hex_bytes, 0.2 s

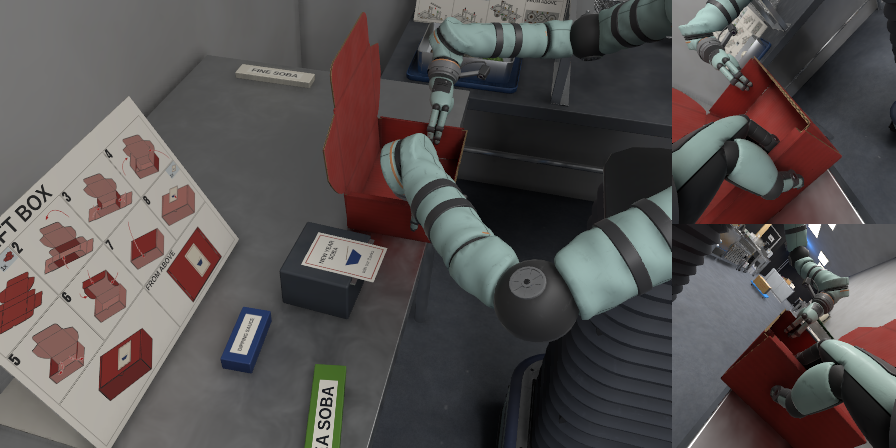R 192 708 1048, -11 95 -30, -27 -32 -91, 3, tips 14 39 101, 16 54 104, 3 55 104. L 129 716 811, -3 100 -4, -22 -5 -97, 3, tips 12 -26 105, 17 -40 104, 2 -42 103. Base. Camera 1556, -1 67 75, 100 1 0

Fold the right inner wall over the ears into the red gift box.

7FB7FB7FF68A7F9819FFF8037F380F8008008008027FD80C800800800800800800FFF800800800800800800800800800800800800
